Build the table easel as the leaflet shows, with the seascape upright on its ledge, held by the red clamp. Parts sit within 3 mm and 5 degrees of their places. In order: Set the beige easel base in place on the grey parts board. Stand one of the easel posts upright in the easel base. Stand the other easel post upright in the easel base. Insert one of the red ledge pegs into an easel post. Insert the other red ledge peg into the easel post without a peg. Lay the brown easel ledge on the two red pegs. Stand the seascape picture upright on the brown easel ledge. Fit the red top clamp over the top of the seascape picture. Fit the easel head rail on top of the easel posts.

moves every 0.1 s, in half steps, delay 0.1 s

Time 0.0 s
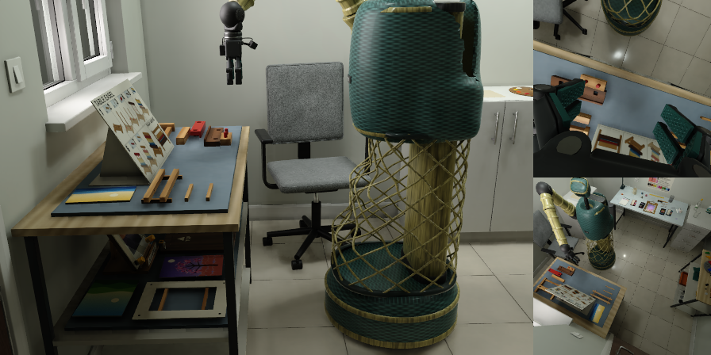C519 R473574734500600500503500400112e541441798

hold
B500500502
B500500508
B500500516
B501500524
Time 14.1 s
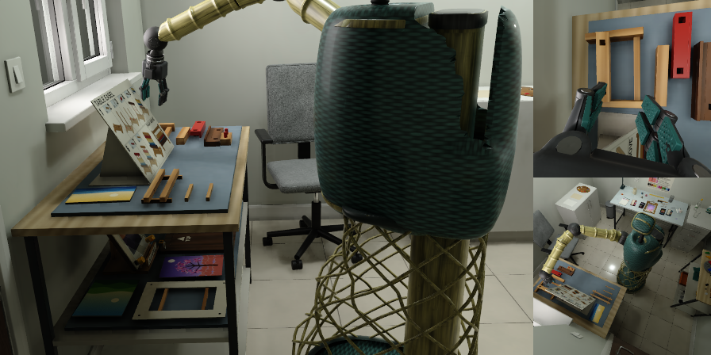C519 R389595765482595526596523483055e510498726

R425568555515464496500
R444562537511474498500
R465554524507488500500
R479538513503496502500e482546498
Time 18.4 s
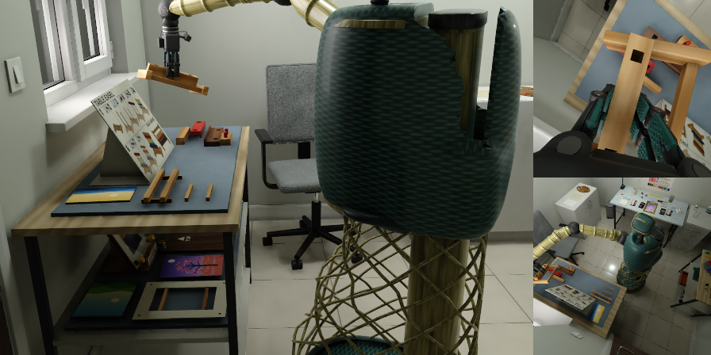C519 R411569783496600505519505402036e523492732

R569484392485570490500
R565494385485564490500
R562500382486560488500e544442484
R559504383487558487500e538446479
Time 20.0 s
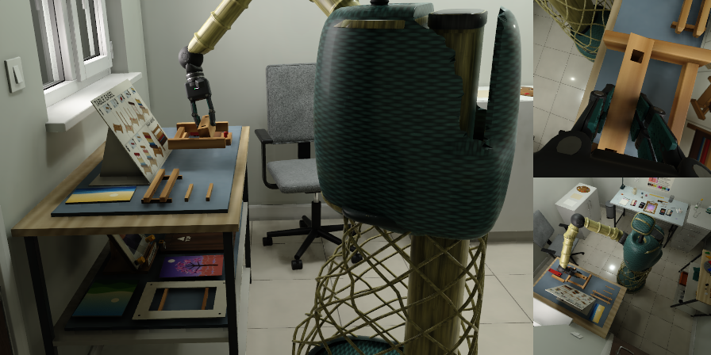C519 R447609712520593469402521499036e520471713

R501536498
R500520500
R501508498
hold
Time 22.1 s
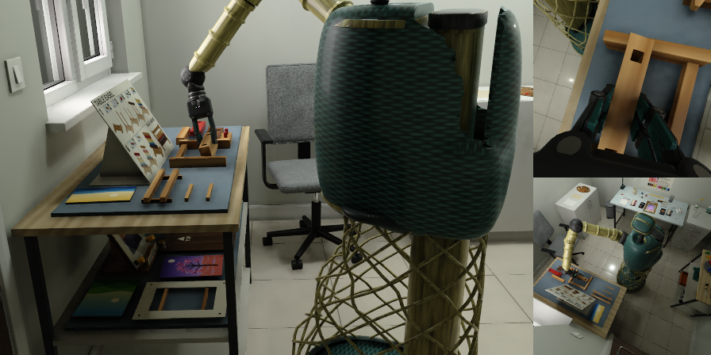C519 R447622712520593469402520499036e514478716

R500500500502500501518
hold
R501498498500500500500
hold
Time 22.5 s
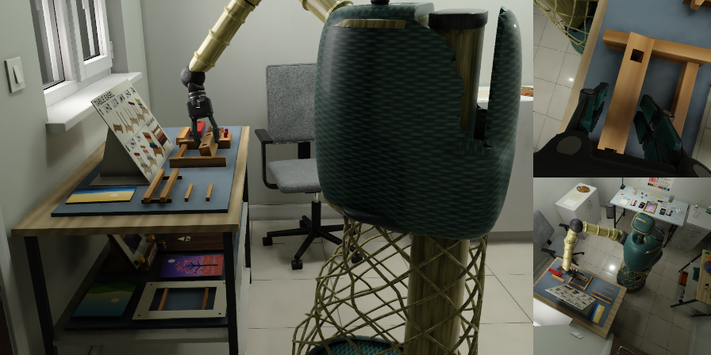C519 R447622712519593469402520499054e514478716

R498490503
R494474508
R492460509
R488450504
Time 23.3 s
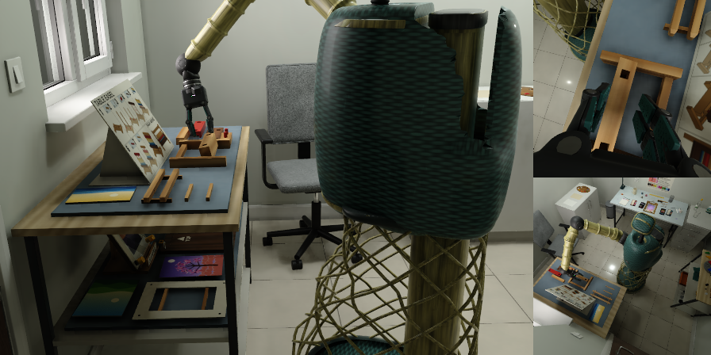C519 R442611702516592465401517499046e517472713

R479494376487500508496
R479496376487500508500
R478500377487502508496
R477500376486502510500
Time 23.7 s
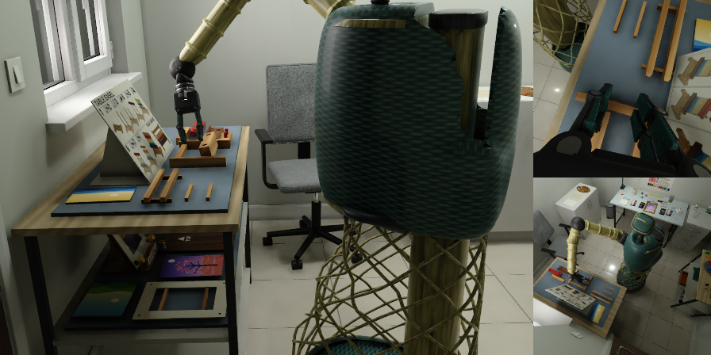C519 R437610675510590457401511498038e513471708

R478502375488502511497e479512488
R477504376489502509500e474514488
R477504379487502508496
R479504383487502508500
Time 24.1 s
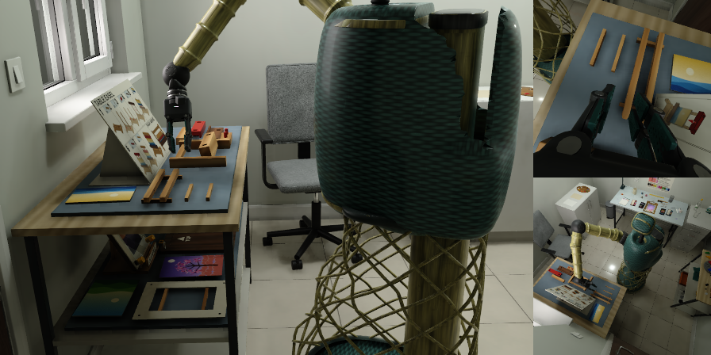C519 R431610648504587450400504499031e507474704

R484516405490502508500
R489530440493502507500
R494538469
R498532489
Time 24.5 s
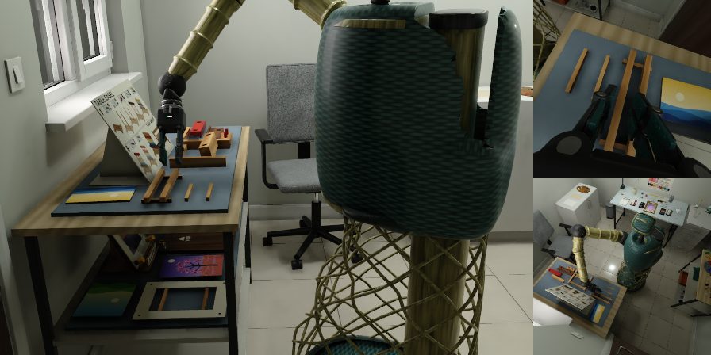C519 R428616634500584446400499500031e501479702

R499520497
R500508500
hold
hold
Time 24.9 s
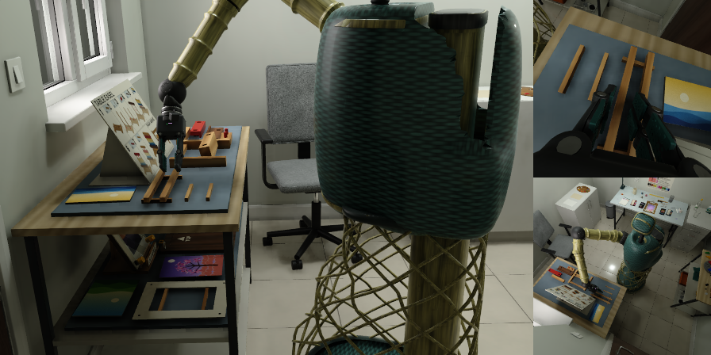C519 R428619634499584446400499500031e499481702

hold
hold
hold
R500502500
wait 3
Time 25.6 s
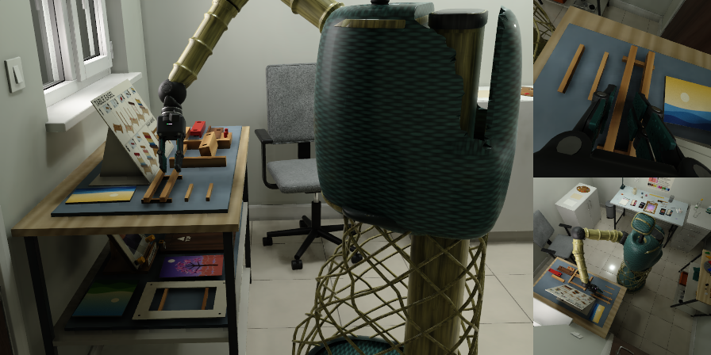C519 R428619634499584446400499500031e499481702

R500512500
R499524502
R499532502
R499534502498498499500
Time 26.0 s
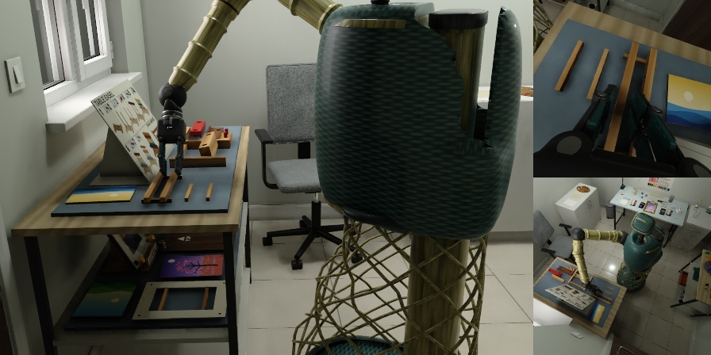C519 R428623634499584446400499500031e497484703

R500532500
R500526500
R501514498
hold
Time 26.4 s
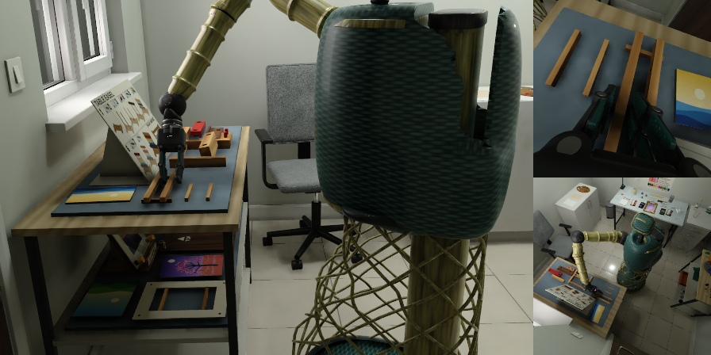C519 R428629634500583445400500499031e495489704

R500500500
R500500500500500500469
hold
hold
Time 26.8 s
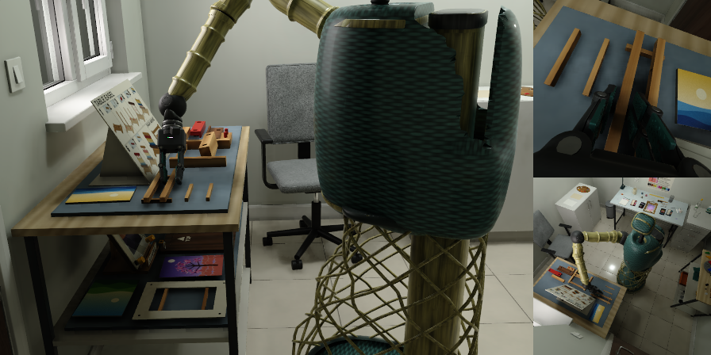C519 R428629634500583445400500499016e495489704

hold
hold
hold
Re503506509
Re507514522
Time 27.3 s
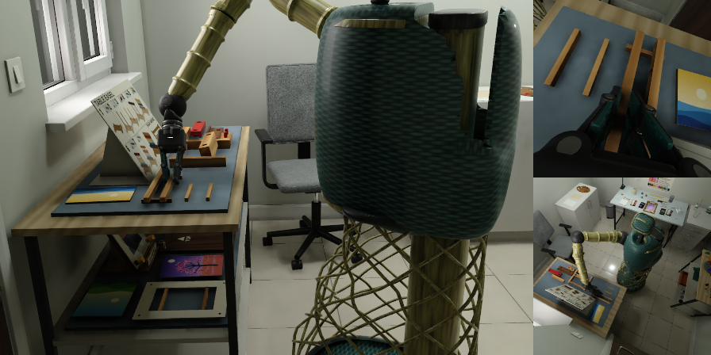C519 R428629634500584445400500499016e495489704

Re508516524
R500496500e509514526
R500482500e513498516
R502464501e518480505
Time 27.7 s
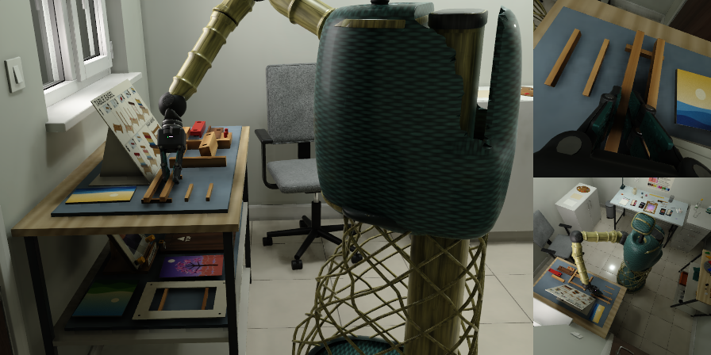C519 R428628634500584445400500499016e497491709

R501448503e523466501
R502440508503500499500e526456493
R502444530516498498500e523432465
R502448554530498498500e521408430
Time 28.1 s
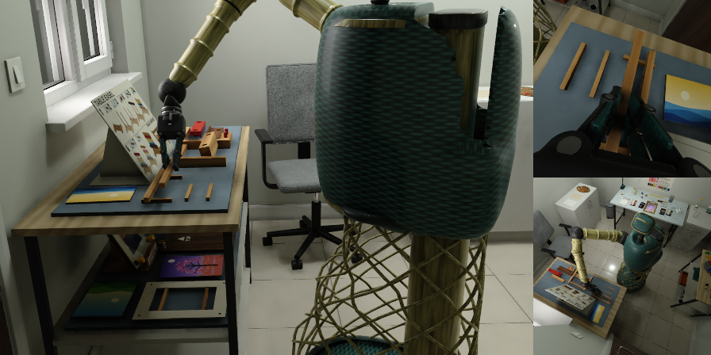C519 R428616637501586449400500498016e502481706

R503442579545496497500e523388393
R506438600555494496500e525384365
R508434611560494497500e522394351
R507436615560494497500
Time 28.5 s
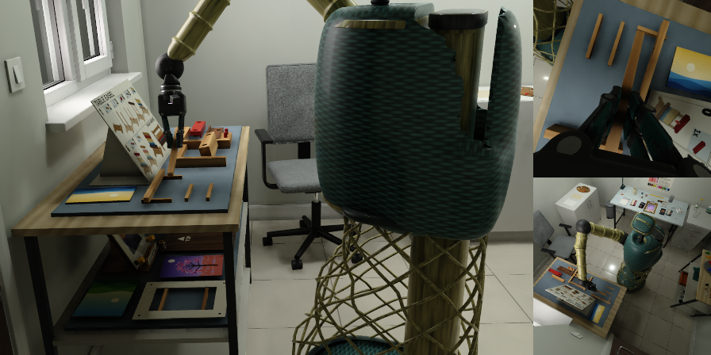C519 R430603657504598483400504496016e508458681

R506438614561494495500
R506440614561494495500
R506440617561494495500e494474350
R508440618561494495500e487492364
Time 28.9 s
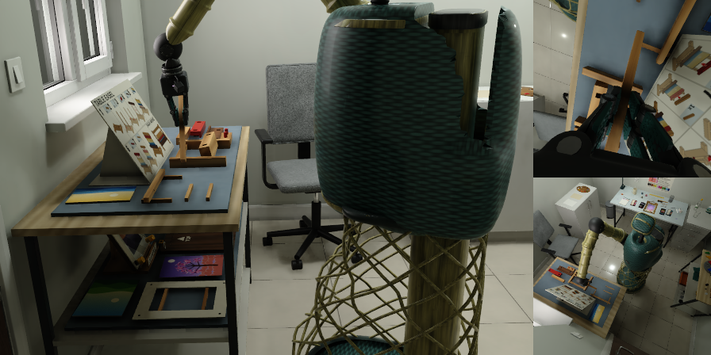C519 R432590682508596526401510495016e508447651

R507442620562494493500e486504402
R506444617560494492500e485510447
R507448620559494494500e482514476
R508454618558494496500e479518496
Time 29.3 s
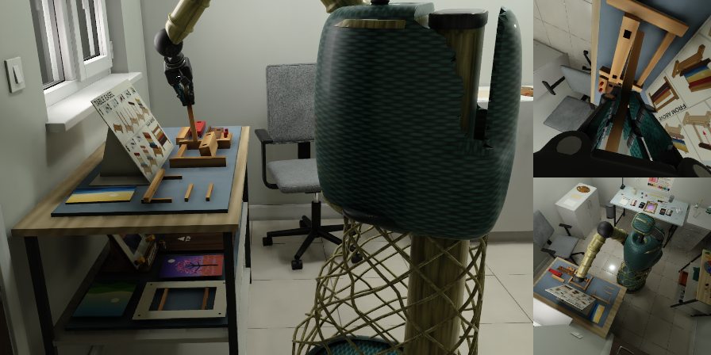C519 R435578708511576564402517496016e505448639

R507466598551494496500e473522504
R505482575541496496500e473524511
R507512543526498498500e475522527
R511538517e482520541
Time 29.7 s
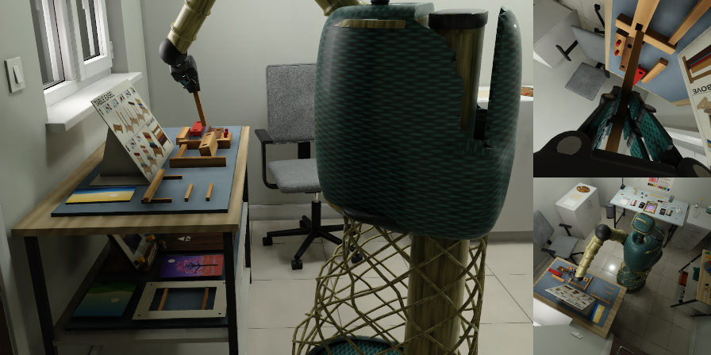C519 R436575725511554583402521499016e501453643

R509538504e488514540
R506524499e496508531
R502510497e499502519
R503504499
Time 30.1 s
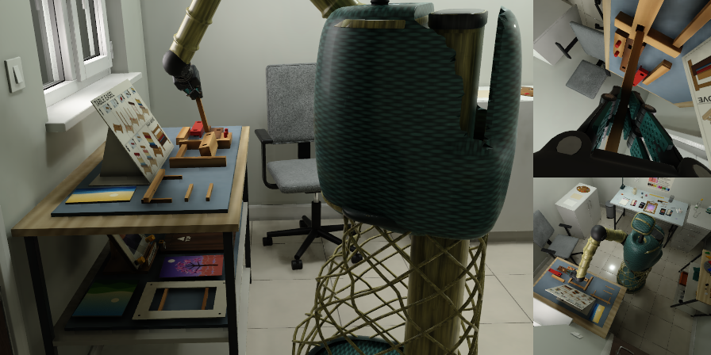C519 R438581725511553584402521499016e499455649

hold
R500500500
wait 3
R501504498
R504508498
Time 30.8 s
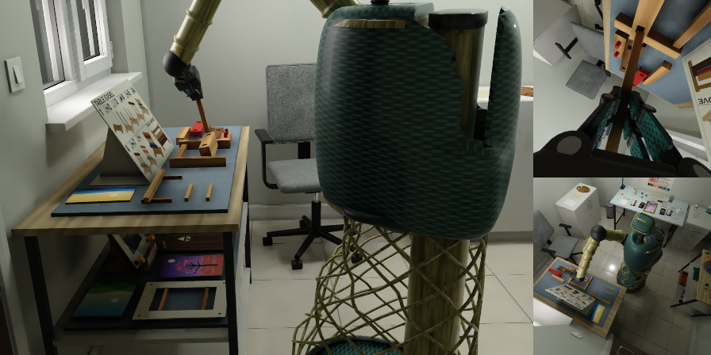C519 R438581725511553584402521499016e499455650

R504510498
R503510499
R503510499
R503510499
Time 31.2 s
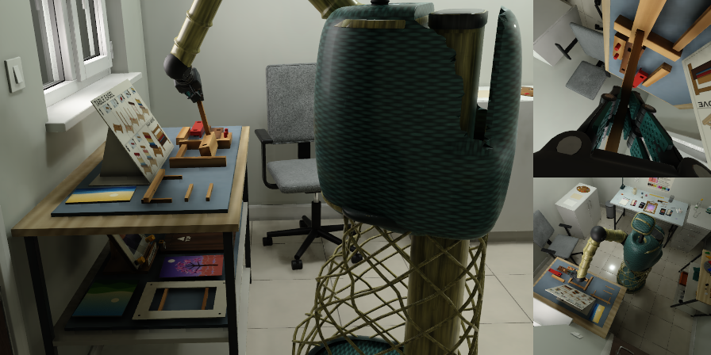C519 R439583725511553584402521499016e498456649

R502510501
R503510499
R503510499
R503510499
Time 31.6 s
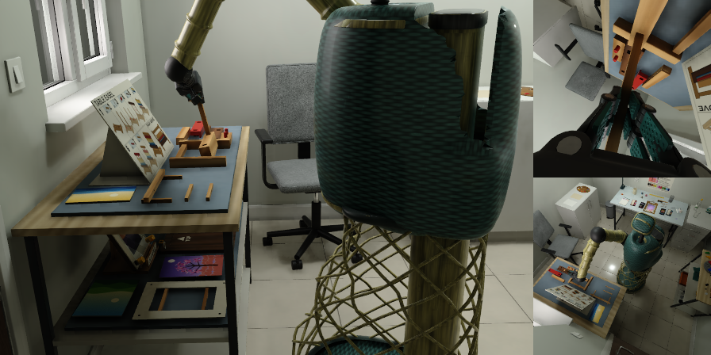C519 R439586725511553584402521500016e497457649

R503510499
R503510499e495504504
R503510499e496504507
R503510499
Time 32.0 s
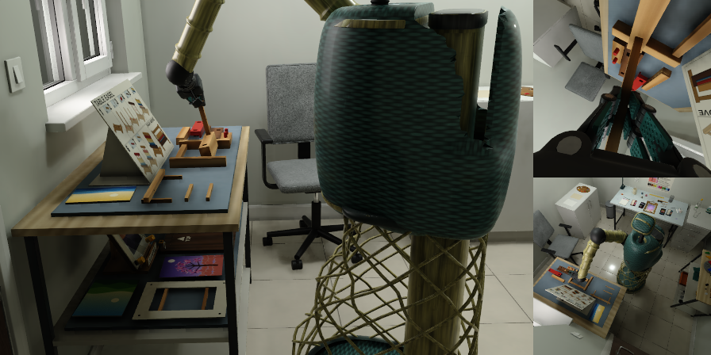C519 R440588725511553584402521499016e495458649

R503510499
R501510498
R503510499
R503510499
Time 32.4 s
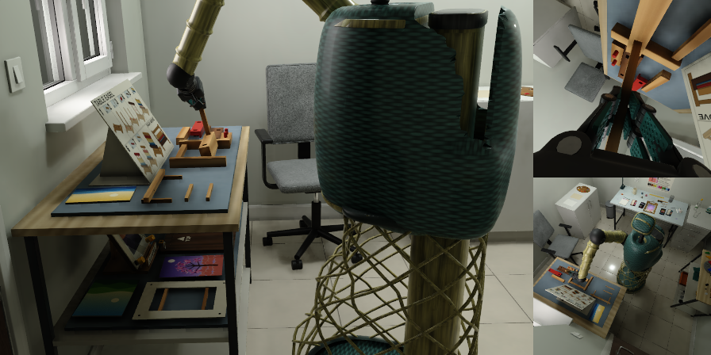C519 R440590725511553584402521499016e494460649

R503510499
R503510499
R503510499
R503508499
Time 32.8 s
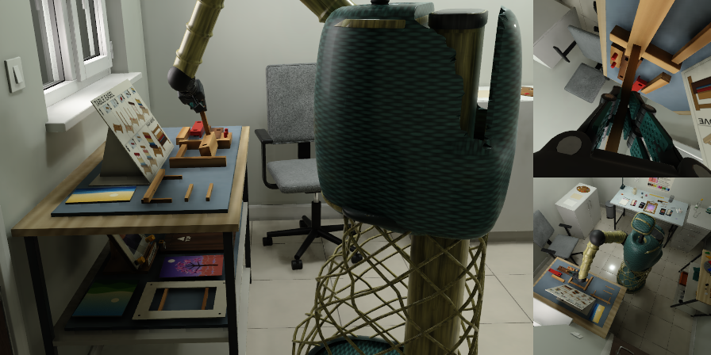C519 R441593725511553584402521500016e493461649

R500504500500498500500
hold
hold
R500502500500500500519
